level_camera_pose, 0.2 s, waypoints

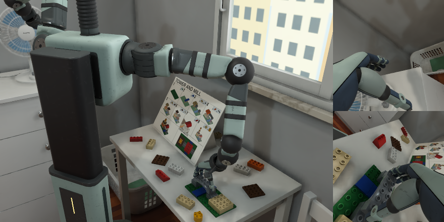R 134 743 915, -2 100 -1, -51 0 86, 81, tips 13 -12 103, 18 92 103, 4 92 104, -10 86 102. L -563 325 1425, 0 100 0, -41 0 -91, 81, tips 13 10 103, 18 -89 104, 3 -90 105, -11 -90 102. Base. Camera 792, -1 43 90, 100 1 0
R533686479498600499449500586081t500500500i500500500m500500500r500500500 L359581606500600500459500409081t500500500i500500500m500500500r500500500 B500500500

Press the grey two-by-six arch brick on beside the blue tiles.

R534686479498600499449500586077t500532504i498480504m499489502r501499500 L360581606
